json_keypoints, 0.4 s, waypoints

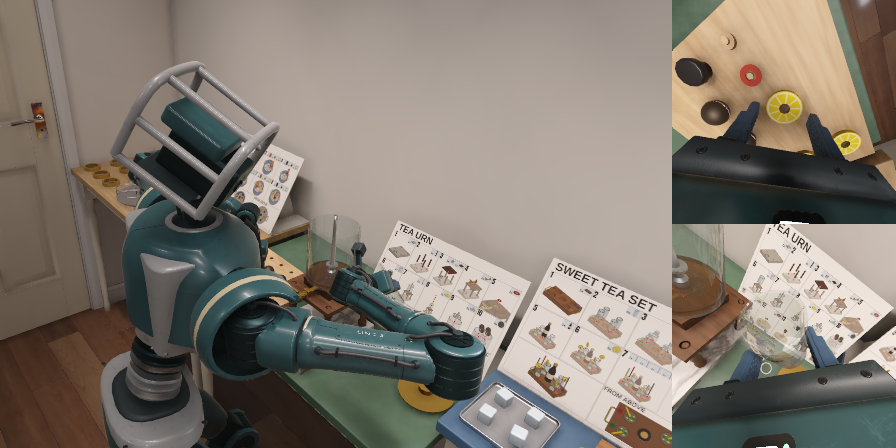R 445 -66 249, 77 38 -51, 63 -54 55, 57. L 291 390 58, 0 -1 -100, -84 55 0, 67. Base. Camera -192 -808 907, 49 74 -45, 85 -52 7
{"right": {"points": [352.2, -111.6, 310.5, 420.6, -45.2, 228.1, 469.1, -86.8, 270.4]}, "left": {"points": [291.9, 391.0, 178.4, 255.2, 413.7, 58.4, 327.8, 366.4, 58.5]}, "base": [0.0, 0.0, 0.000]}

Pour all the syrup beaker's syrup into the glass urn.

{"right": {"points": [338.8, -184.9, 243.8, 398.0, -110.7, 163.1, 443.9, -155.0, 183.9]}, "left": {"points": [291.9, 391.0, 178.3, 255.2, 413.8, 58.3, 327.7, 366.5, 58.3]}}
